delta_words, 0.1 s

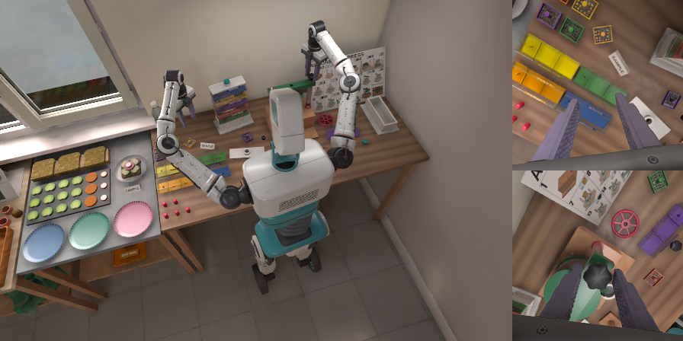R 226 1062 1255, 0 100 0, 63 0 -77, 46. L -384 1083 1000, 0 100 0, 57 0 82, 53. Base. Camera 1391, -5 84 54, 100 5 0

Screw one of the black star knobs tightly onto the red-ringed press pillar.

R right 0 ccw 26 B500500500
